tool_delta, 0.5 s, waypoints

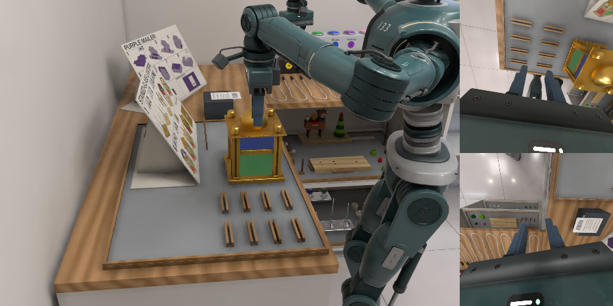R 223 380 1533, 0 100 0, -94 0 -34, 34. L 58 380 904, 0 100 0, -4 0 100, 34. Base. Camera 665, 0 46 89, 100 1 0

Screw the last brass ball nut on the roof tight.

done
